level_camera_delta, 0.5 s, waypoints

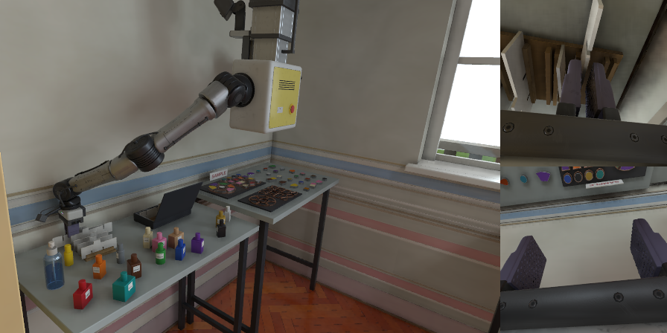R -9 34 1771, 0 100 0, -52 0 -86, 94. L -626 592 1067, 0 100 1, -75 0 66, 10. Base. Camera 1476, 2 26 97, 100 -7 0

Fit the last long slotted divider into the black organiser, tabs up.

R500500499 L500501499500500500490 B500500500
